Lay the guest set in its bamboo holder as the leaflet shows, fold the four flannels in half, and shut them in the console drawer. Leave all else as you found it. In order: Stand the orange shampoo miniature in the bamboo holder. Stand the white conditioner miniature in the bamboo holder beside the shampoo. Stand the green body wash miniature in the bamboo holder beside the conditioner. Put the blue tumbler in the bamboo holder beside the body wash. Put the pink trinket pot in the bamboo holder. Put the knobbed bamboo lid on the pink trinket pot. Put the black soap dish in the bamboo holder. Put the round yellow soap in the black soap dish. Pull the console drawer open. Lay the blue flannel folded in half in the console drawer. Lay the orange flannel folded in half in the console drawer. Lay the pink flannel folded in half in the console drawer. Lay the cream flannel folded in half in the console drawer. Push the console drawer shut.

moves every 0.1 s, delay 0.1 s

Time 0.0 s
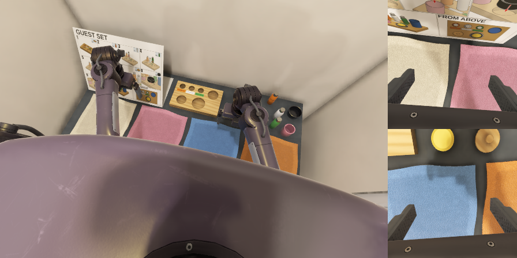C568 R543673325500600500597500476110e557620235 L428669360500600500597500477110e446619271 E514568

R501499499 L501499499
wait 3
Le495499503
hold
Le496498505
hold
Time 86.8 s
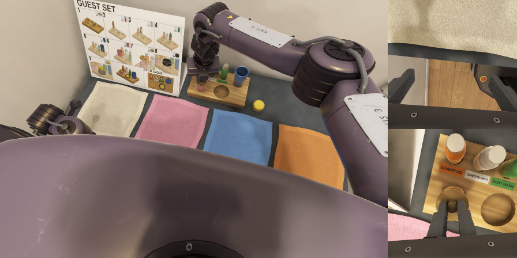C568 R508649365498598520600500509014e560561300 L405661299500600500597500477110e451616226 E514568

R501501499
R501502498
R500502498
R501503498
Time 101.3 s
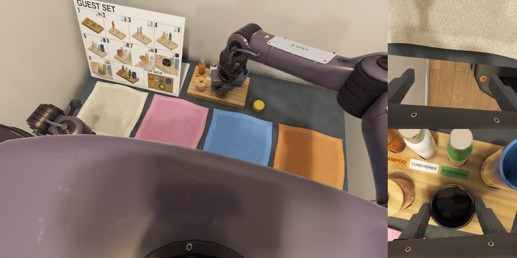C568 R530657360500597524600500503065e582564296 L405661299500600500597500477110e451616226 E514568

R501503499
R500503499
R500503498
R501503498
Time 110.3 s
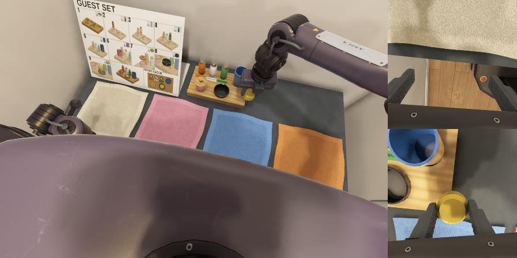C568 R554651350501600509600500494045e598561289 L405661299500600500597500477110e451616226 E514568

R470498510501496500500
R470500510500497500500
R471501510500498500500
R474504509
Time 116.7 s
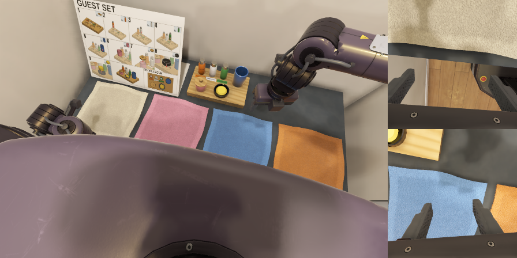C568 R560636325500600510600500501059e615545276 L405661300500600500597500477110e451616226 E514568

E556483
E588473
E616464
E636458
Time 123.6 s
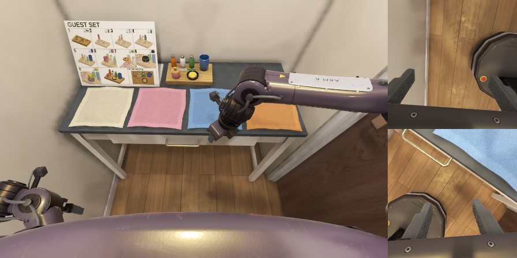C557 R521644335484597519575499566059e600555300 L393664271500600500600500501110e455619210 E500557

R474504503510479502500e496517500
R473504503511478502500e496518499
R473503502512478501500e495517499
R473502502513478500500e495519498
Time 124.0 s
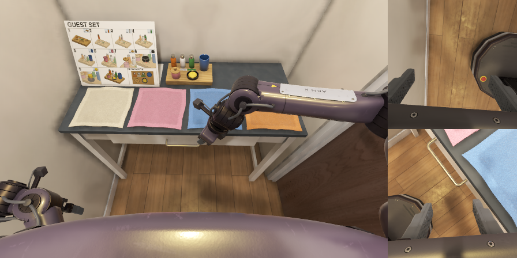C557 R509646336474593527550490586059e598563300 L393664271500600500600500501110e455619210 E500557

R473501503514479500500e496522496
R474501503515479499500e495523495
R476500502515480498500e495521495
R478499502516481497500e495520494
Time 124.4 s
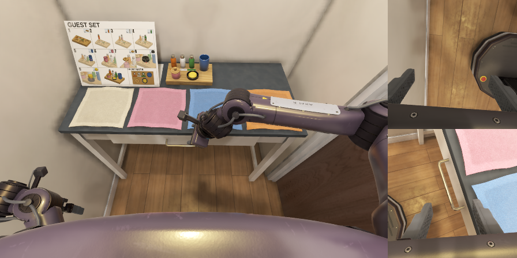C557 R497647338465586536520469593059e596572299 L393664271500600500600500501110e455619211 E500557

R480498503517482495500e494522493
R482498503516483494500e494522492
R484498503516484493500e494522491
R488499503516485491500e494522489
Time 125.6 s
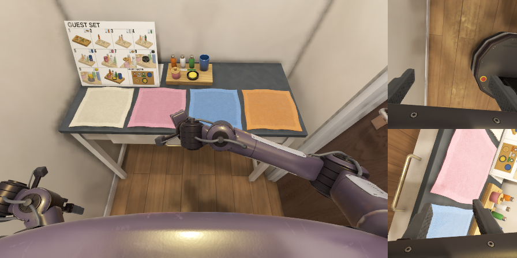C557 R487639348475570567461430560059e586602283 L393664271500600500600500501110e455619211 E500557

R538491511494517494500e485522475
R544500503490517494500e485519475
R546508495486516495500e486517475
R545515487483514497500e487515475
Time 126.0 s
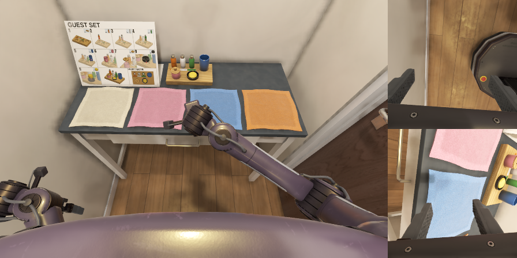C557 R504638352497579561473441576059e580613271 L393664271500600500600500501110e455619211 E500557

R542519480482512498500e488513476
R537521474481510499500e490511477
R533520472482508501500e491508479
R527519470482507503500e491506481
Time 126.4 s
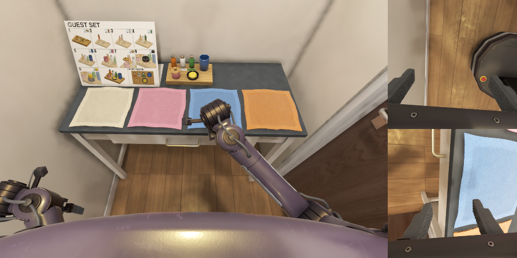C557 R522647343508593535486466593059e574619259 L393664271500600500600500501110e455619211 E500557

R522517470484506503500e492505483
R517515473486505503500e493504485
R514512476488504504500e494503488
R510509479490503504500e495503490
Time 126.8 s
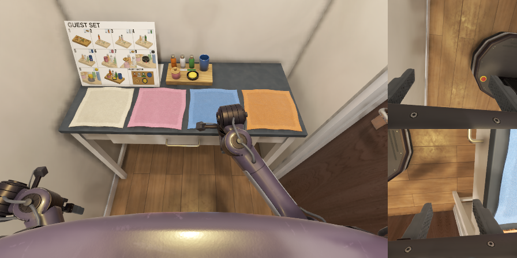C557 R531655331504599511496489599059e571622250 L393664271500600500600500501110e455619211 E500557

R507507483492502503500e496502493
R505504489495501502500
R503502494497501501500
R502500497
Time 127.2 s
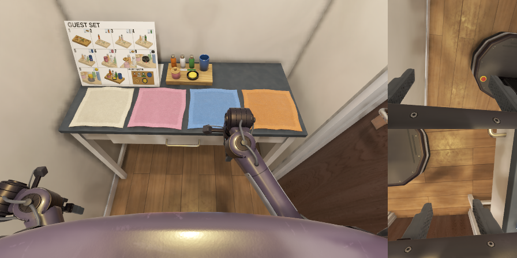C557 R534658325500600500498500600059e569623246 L393664271500600500600500501110e455619211 E500557

hold
hold
hold
B501497500
B504488500
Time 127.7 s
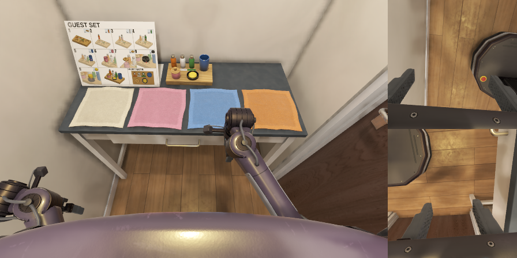C557 R534658324500600500499500600059e569623246 L393664271500600500600500501110e455619211 E500557

B509476500
B514464500
B518454500
B521447500
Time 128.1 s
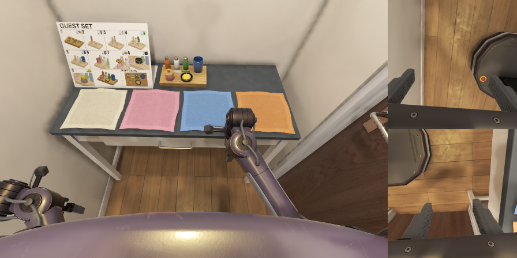C557 R536657325500600500499500600059e568623245 L394664271500600500600500501110e454619210 E500557

B522444500
B522444501
B521447501
B518453500
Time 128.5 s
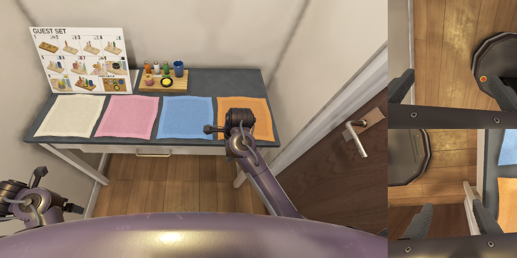C557 R534658324500600500499500600059e565623244 L392664271500600500600500501110e451619209 E500557

B515462500
R498499498 B511472500
B506484500
hold
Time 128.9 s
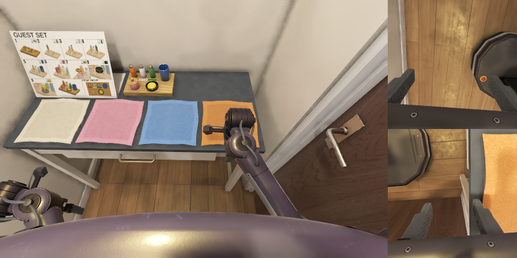C557 R533658324500600500499500600059e566623245 L392663270499600500600501501110e452619210 E500557

hold
hold
hold
hold
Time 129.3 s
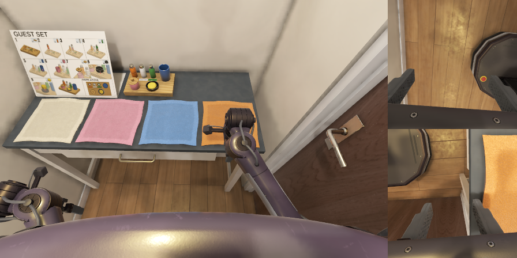C557 R535657325500600500499500600059e570623246 L393664271500600500600500501110e456619211 E500557

hold
hold
hold
hold
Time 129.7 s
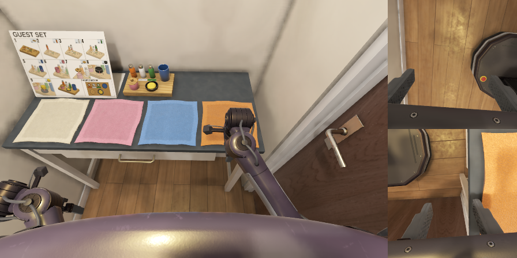C557 R534658324500600500499500600059e569623246 L393664271500600500600500501110e454619211 E500557

hold
hold
L498500502500503502500
L493500506499510507500
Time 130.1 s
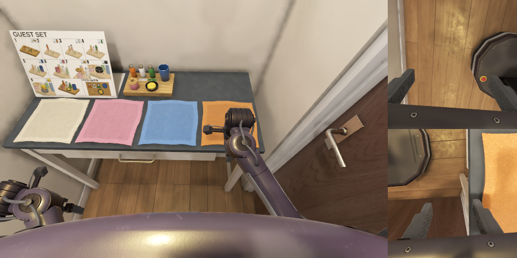C557 R534658324500600500499500600059e569623246 L393664271499600500600501501110e455619211 E500557

L488501512498517512500e491498492
L486501521499524515500e490497491
L488501532500531518500e487496489
L497502544503537519500
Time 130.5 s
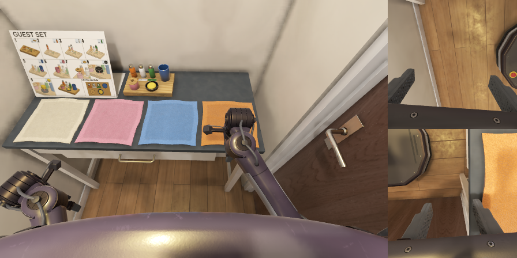C557 R534658325500600500499500600059e569623246 L387665279480598501594519470110e451618208 E500557

L513503552506541517500e485494486
L531505556509544514500e485492486
L550507553511545509500e486491486
L566509544511543503500e487492487
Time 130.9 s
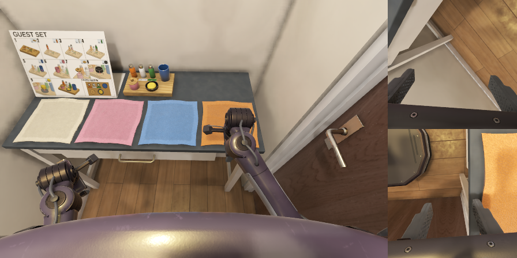C557 R534658324500600500499500600059e569623246 L395667302466590528551543425110e443615201 E500557

L574509530511539499500e489492489
L573508517509533496500e491493490
L562506506507526494500e493495493
L544504500505518495500e495496496
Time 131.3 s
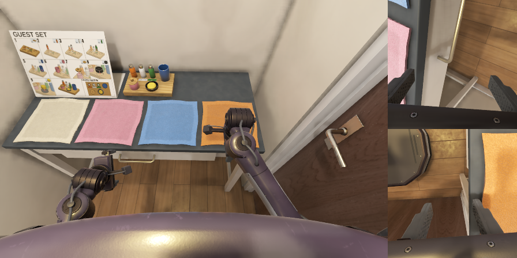C557 R534658324500600500499500600059e569623246 L425671314490584553507554416110e437611196 E500557

L523501499502509497500
L508500499
hold
hold
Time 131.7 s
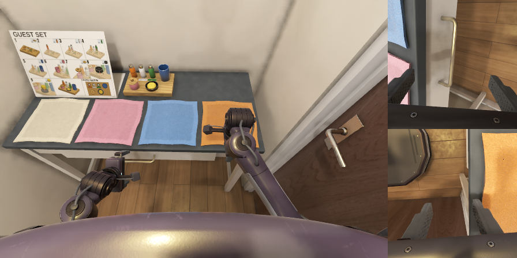C557 R534658325500600500499500600059e569623246 L434672314500583556499556417110e436610195 E500557

hold
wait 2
L501498499
hold
hold
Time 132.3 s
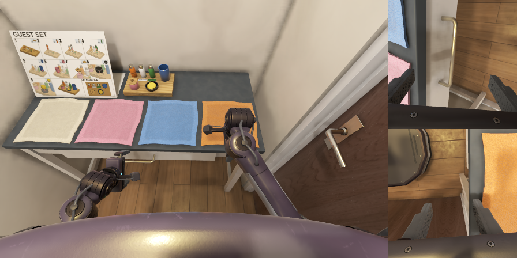C557 R534658324500600500499500600059e569623246 L434672314500583556499556417110e436610195 E500557

L500501500501500500460
L500503501501500500460
L500503501500500500460
L500503502
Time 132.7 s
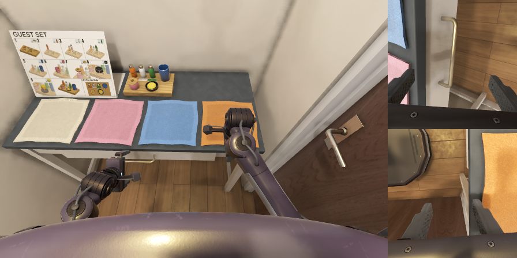C557 R534658325500600500499500600059e569623246 L434673315500582557499557418110e436610195 E500557

L500503502
L500502502501500500460
L501503501501500500460
L501503501500500500464
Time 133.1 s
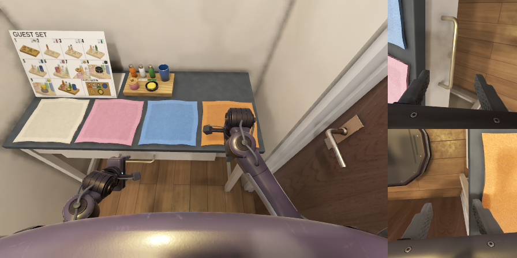C557 R534658324500600500499500600059e569623246 L434674316500582557499557418059e435611196 E500557

L501503502
L500503502
L500507505
L501512507
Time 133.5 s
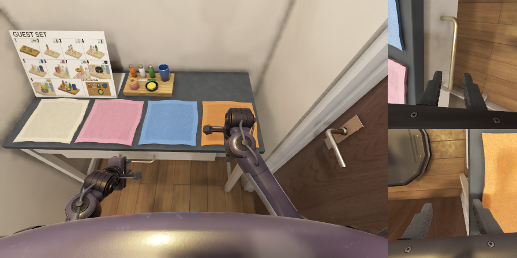C557 R534658324500600500499500600059e569623246 L434676317500582557499557418030e435612197 E500557

L501513509
L500513509
L501514509
L501514509
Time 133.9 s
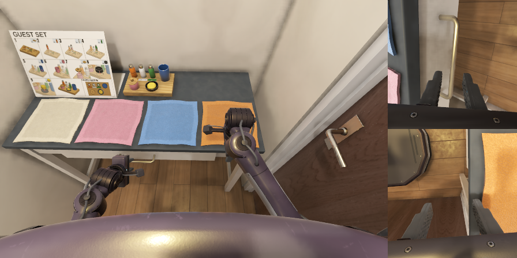C557 R534658324500600500499500600059e569623246 L434683321500582557499557418030e435614202 E500557

L500513509
L500512508
L501510506
L501507504
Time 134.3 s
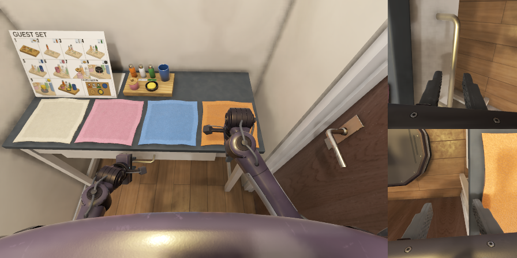C557 R534658324500600500499500600059e569623246 L434689325500582557499557418030e434617207 E500557

L500505503
L500505504e504503506
L501505504
L501505503
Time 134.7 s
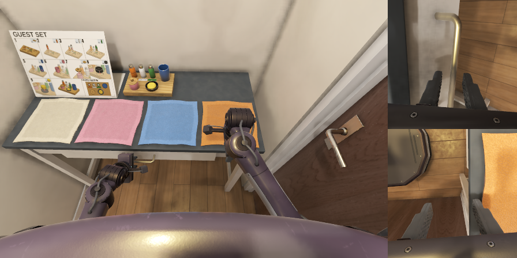C557 R534658324500600500499500600059e569623246 L434692327500582557499557418030e435618210 E500557

hold
hold
hold
L500500499500500500470
hold
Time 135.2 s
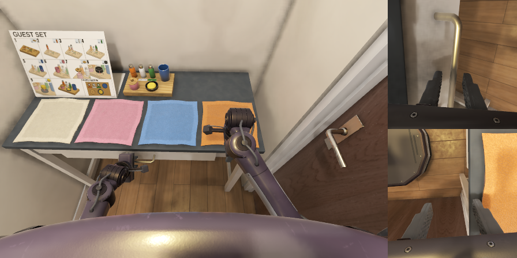C557 R534658324500600500499500600059e569623246 L435693328500582557499557418030e435619211 E500557

hold
hold
hold
hold
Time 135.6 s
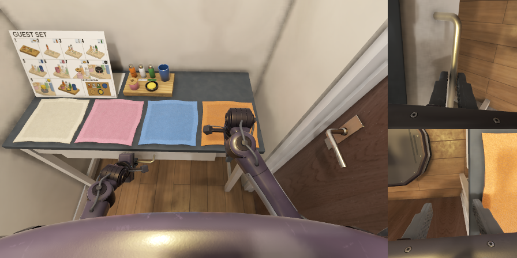C557 R534658324500600500499500600059e569623246 L434693328500582557499557418010e435619211 E500557

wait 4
L500499498
L500499496
L500499493
L500499489
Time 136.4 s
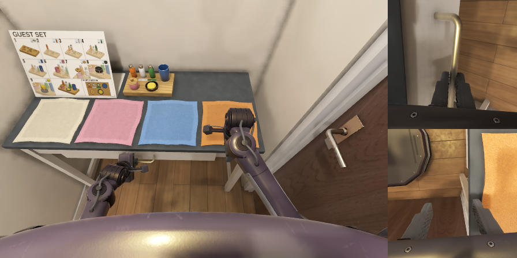C557 R534658324500600500499500600059e569623245 L434693328500582557500557418010e435618211 E500557

L500499484
L500499479
L500499475
L500499473
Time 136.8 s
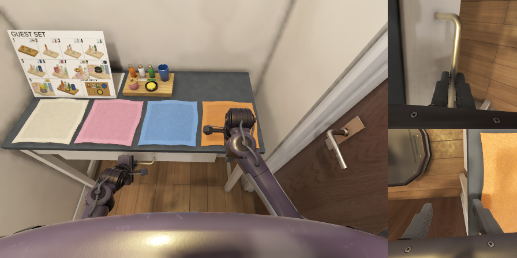C558 R534658323500600500499500600059e569623244 L434693324500581558500558419010e435617206 E500557

L500499472
L500499471
L500499471
L500499471
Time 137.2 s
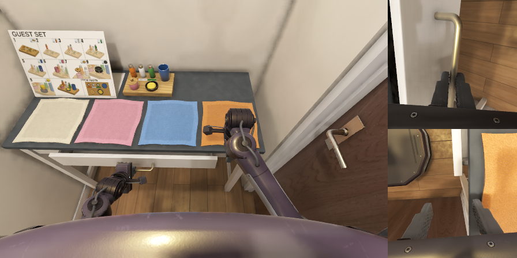C558 R534658323500600500499500600059e569623244 L435693317500581558500558419010e435614200 E500557

L499499471
L499499470
L499499470
L499499471
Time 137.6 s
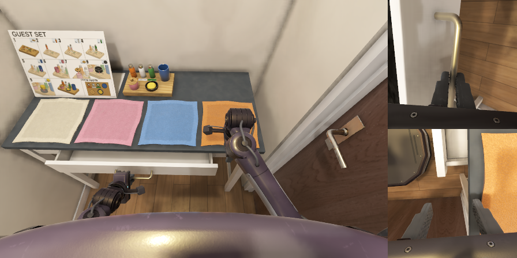C558 R534658324500600500499500600059e569623244 L434693308501581558500558419010e434609193 E500557

L499499471
L499499471
L499499470
L499499470
